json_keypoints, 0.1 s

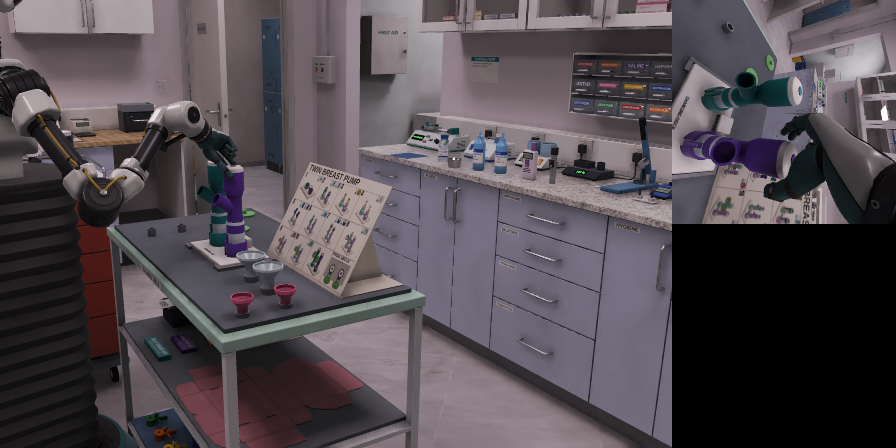R 495 -336 270, 47 -38 -80, 62 79 -1, 79, tips 14 -1 124, 24 93 126, 6 93 126, -10 41 61, -22 40 56. Base. Camera -507 -1927 613, 64 73 -26, 75 -66 0
{"arm": {"points": [438.8, -291.1, 365.5, 464.5, -375.1, 270.0, 525.8, -297.3, 269.3], "thumb": [14.3, -0.8, 124.3], "index": [24.1, 93.2, 125.5], "middle": [5.9, 93.2, 125.6], "ring": [-9.9, 41.0, 60.8], "little": [-21.6, 39.8, 56.0]}, "base": [0.0, 0.0, 0.000]}

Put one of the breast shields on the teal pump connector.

{"arm": {"points": [438.9, -291.2, 381.6, 459.9, -381.2, 286.2, 530.5, -291.5, 285.4], "thumb": [15.2, -8.1, 124.1], "index": [24.1, 102.2, 125.5], "middle": [5.9, 101.4, 125.6], "ring": [-9.9, 41.5, 63.5], "little": [-21.2, 39.3, 59.0]}, "base": [0.0, -0.1, 0.000]}
